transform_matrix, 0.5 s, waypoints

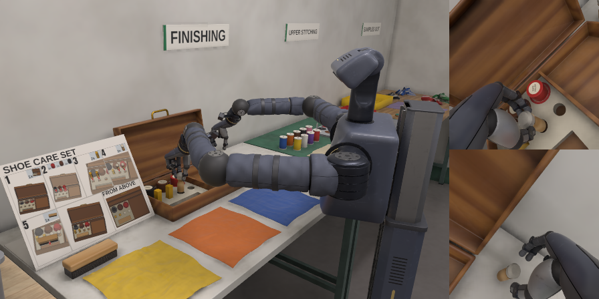R 625 -446 97, 0 0 -100, 91 -41 0, 46, tips 15 16 124, 24 78 126, 6 77 125, -10 40 66, -22 39 60. L 647 -62 96, 0 0 -100, -85 53 0, 20, tips 15 -27 124, 24 -63 126, 6 -63 125, -10 -43 56, -22 -42 51. Base. Camera 85 1201 680, 28 -90 -33, -95 -31 3
right matrix: 0.407 0.914 -0.003 0.625 0.914 -0.407 -0.003 -0.446 -0.004 -0.002 -1.000 0.097; gripper: 0.046; thumb: 0.015 0.016 0.124; index: 0.024 0.078 0.126; middle: 0.006 0.077 0.125; ring: -0.010 0.040 0.066; little: -0.022 0.039 0.060
left matrix: -0.532 -0.846 0.003 0.647 -0.846 0.532 0.001 -0.062 -0.002 -0.002 -1.000 0.096; gripper: 0.020; thumb: 0.015 -0.027 0.124; index: 0.024 -0.063 0.126; middle: 0.006 -0.063 0.125; ring: -0.010 -0.043 0.056; little: -0.022 -0.042 0.051
base: 0.000 0.000 0.000

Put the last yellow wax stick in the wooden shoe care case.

right matrix: 0.407 0.913 -0.003 0.629 0.913 -0.407 -0.003 -0.447 -0.004 -0.002 -1.000 0.089; little: -0.021 0.039 0.059
left matrix: -0.533 -0.846 0.003 0.647 -0.846 0.533 0.001 -0.062 -0.002 -0.002 -1.000 0.090; gripper: 0.005; thumb: 0.017 -0.039 0.121; index: 0.022 -0.055 0.123; middle: 0.007 -0.058 0.123; little: -0.021 -0.042 0.051
